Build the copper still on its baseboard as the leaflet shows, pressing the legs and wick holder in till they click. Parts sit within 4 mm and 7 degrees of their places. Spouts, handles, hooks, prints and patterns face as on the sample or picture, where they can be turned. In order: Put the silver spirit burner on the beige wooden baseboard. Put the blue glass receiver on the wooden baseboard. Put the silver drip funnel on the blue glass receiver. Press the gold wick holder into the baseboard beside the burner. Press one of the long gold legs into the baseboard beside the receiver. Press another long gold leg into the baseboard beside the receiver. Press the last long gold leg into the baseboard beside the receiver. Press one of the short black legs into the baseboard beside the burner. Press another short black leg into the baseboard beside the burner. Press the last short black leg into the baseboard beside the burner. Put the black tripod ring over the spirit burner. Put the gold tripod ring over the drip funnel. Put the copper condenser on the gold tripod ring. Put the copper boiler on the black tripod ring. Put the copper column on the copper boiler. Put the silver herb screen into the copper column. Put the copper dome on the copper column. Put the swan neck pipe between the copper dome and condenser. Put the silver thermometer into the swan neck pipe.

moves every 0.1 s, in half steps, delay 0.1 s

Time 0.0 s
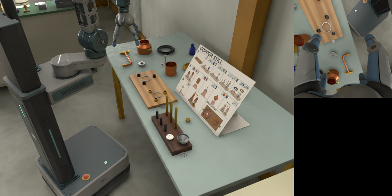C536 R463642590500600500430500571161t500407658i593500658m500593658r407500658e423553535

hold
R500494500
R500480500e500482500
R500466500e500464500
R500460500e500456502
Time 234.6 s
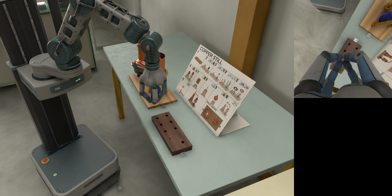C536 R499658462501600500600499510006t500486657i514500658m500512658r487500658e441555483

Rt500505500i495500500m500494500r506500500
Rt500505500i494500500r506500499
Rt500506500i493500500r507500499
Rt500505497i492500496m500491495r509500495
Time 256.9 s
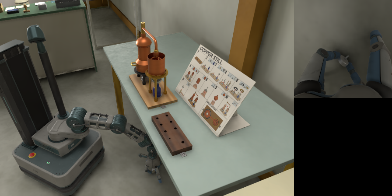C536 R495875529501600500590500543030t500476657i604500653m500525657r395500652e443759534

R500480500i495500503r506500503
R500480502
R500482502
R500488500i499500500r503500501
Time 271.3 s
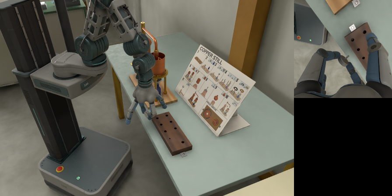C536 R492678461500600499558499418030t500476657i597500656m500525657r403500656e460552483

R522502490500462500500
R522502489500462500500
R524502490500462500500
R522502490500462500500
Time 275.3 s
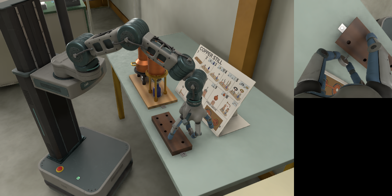C536 R538689440500600501468500595030t500476657i597500656m500525657r403500656e482586465

hold
hold
hold
hold
Rt500507497m500490496
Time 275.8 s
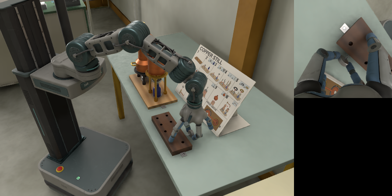C536 R539690440500600500466500594030t500476657i597500656m500525657r403500656e483587465

Rt500506497m500492497
Rt500505498i502500499m500494498r498500500
Rt500504498i504500498r496500498
Rt500503499i506500497m500495498r494500497
Ri507500496r493500496
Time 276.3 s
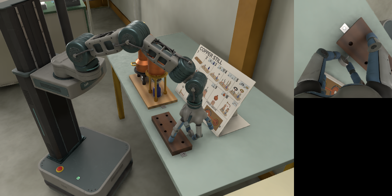C536 R539690440500600500466500594030t500476657i599500655m500526658r400500655e483587465

Rt500503499i508500496m500495498r493500496
R496500499i507500496m500496498r493500496
R489500497i506500496r494500497
R486498495t500502499i504500497r495500497
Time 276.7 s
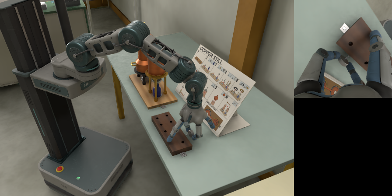C536 R538690439500600500466500594031t500476657i608500651m500526657r393500650e482586464

R488498495i504500497m500496499
R488500495r498500498
R488500495
R488500495i502500499r498500499
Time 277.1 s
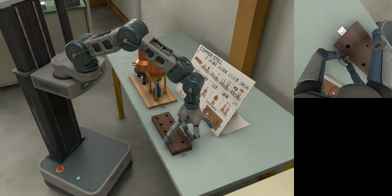C536 R535690438500600500466500594031t500476657i612500648m500526658r389500648e481584463

R489500497
R486498495
R486498495
hold
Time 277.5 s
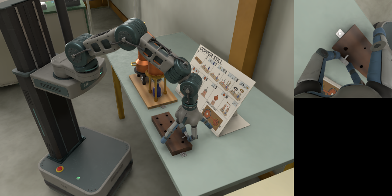C536 R533690437500600500466500594031t500476657i613500647m500526658r387500647e479583462

Rm500495498r499500499
hold
hold
Rt500503499i501500499m500494498
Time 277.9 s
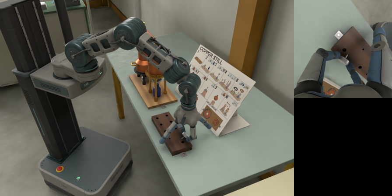C536 R532690437500600500466500594031t500476657i613500647m500526657r386500646e479583462

Rt500507497i499500500m500488495r502500501
Rt500511495i497500502m500482492r505500504
Rt500512495i493500505m500482492r507500505
Ri493500505r507500505
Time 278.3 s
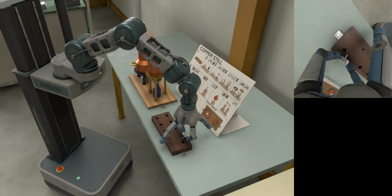C536 R532690437500600500466500594029t500477656i612500648m500525657r388500648e479583462

Ri493500505m500482492r504500502
R500498500i495500503r503500502
R505490503r503500501
R511480503i499500500r504500502
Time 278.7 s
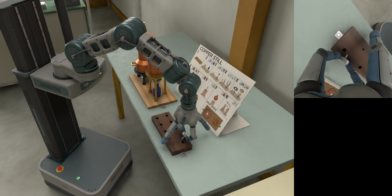C536 R532689437500600500466500594029t500477656i605500653m500525657r394500652e479582463

R511476503i499500500
R504478501i498500501r505500502
R500486500i496500502m500482491r505500502
R500494500
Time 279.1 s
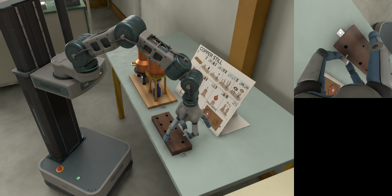C536 R534685438500600500466500594029t500477656i603500653m500525657r399500654e479581463

hold
Ri497500501r502500501
R502500500
R511500503499498502500
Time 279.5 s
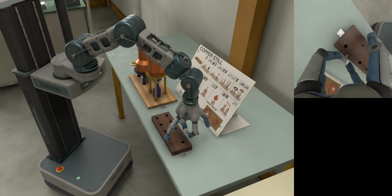C536 R534685438500600500466500594029t500477657i598500655m500525657r402500655e479581463

R520504507497498505500
R525524510494500510500
R525544508495500514500
R518550506497500511500
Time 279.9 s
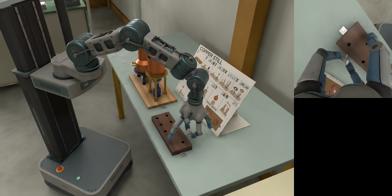C536 R539691439492600498465499594029t500477657i598500656m500525657r403500656e485590467

R507542502497500505500
R500522500
R500506498498500500500
hold
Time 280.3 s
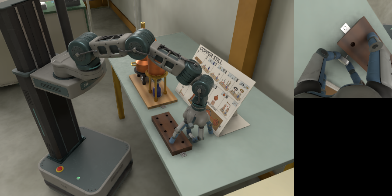C536 R540695440490599496465500594029t500477657i599500655m500525657r403500656e488597468

hold
Rt500509497i498500501m500484493
R500502500t500507498m500487495
Rt500505498m500490496
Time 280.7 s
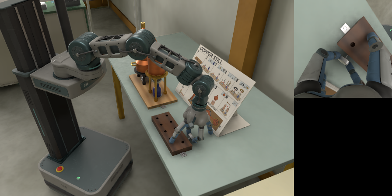C536 R540695440490599496465500594029t500476657i599500655m500524657r403500656e488597469

Rt500505498i499500501m500492497
Rt500504498i501500500m500493497r498500499
Rt500504499i503500499m500494498r495500498
Rt500503499i505500497m500495498r493500496
R497496497i506500496r492500496
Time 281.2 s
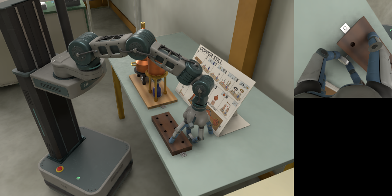C536 R540695440490599496465500594031t500476658i602500654m500525657r399500654e488597469

R495492497t500503499i507500496m500495498r492500496
R495488497i506500496m500496498r493500496
R496488499i505500497r495500497
R495488497i504500498r496500497
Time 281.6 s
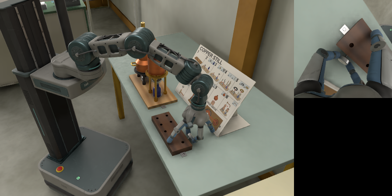C536 R539693439491599496465500594031t500476658i609500649m500525657r391500650e487594468

R493488498i503500498r497500498
R493488498
R493490498i502500499r498500499
R491494496
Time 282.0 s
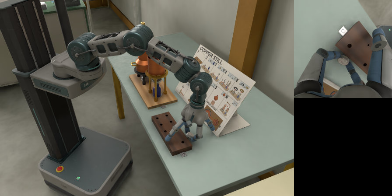C536 R537691439491599496465500594031t500476658i612500648m500525657r388500648e486591467

R489498497
R488500495i502500498
R488500495i504500497m500496499
hold
